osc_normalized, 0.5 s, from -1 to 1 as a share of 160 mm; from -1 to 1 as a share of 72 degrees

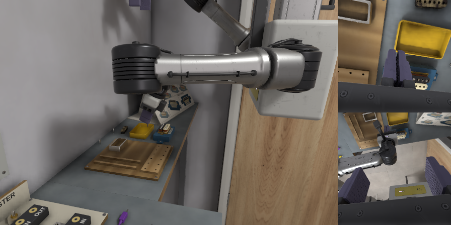R 500 30 488, 0 0 -100, 0 -100 0, 94. L 469 76 90, 38 0 -93, 0 -100 0, 2. Base. Camera 211 849 381, 20 -93 -31, -97 -22 3

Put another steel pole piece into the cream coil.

[0.000, 0.000, 0.000, 0.000, 0.000, 0.000, -1.00, -0.328, -0.375, -0.075, 0.000, 0.000, 0.000, 1.00, 0.000, 0.000, 0.000]
